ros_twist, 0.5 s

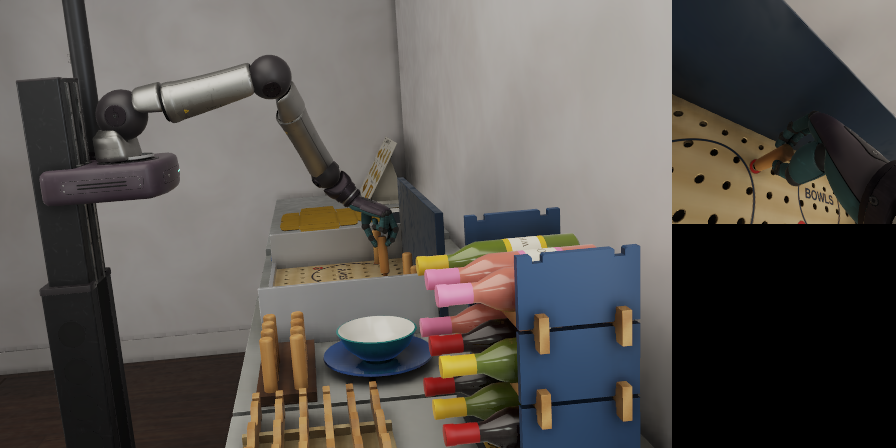R 652 195 134, 10 -2 -99, 98 -16 10, 17, tips 15 29 124, 24 61 125, 6 62 125, -10 43 56, -22 42 51. Base. Camera 497 -1664 556, 2 98 -19, 100 -4 -8

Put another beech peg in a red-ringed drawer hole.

twist: {linear: {x: 0.001, y: 0.000, z: -0.008}, angular: {x: 0.00, y: 0.00, z: 0.00}}
gripper: {position: 0.002}
thumb: {thumb_x: 0.000, thumb_y: 0.000, thumb_z: 0.000}
index: {index_x: 0.000, index_y: 0.000, index_z: 0.000}
middle: {middle_x: 0.000, middle_y: 0.000, middle_z: 0.000}
ring: {ring_x: 0.000, ring_y: 0.000, ring_z: 0.000}
little: {little_x: 0.000, little_y: 0.000, little_z: 0.000}
cmd_vel: {linear: {x: 0.000, y: 0.000}, angular: {z: 0.000}}
